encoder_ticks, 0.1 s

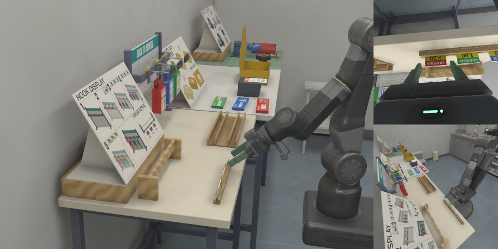R joints -23 3 136 -112 17 127, 421 110 854, 76 2 -65, -2 100 0, 72. Torso joints 251. Base. Camera 243 1537 1508, 22 -91 -35, -97 -24 1
1791,2083,3594,775,2245,3492,72,251,0,0,2048

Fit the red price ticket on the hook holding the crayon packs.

1838,2116,3576,641,2226,3593,65,251,0,0,2048
